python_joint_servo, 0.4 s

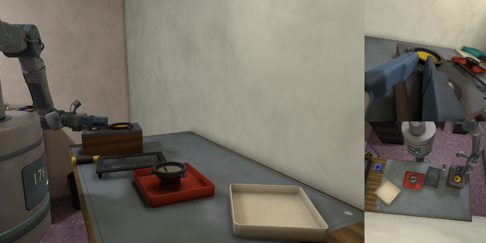R joints -90 82 67 -72 97 -32, 261 561 913, 94 -33 -6, -32 -95 3, 14. Torso joints 280. Base. Camera 365 -644 1140, 18 96 -19, 98 -19 -2
arm.servo_j([-1.576, 1.423, 1.163, -1.253, 1.697, -0.552])
arm.gripper.move(0.014)
torso.move(0.280)
base.move(0.000, 0.000, 0.000)

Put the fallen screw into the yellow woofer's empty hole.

arm.servo_j([-1.566, 1.459, 1.065, -1.199, 1.755, -0.600])
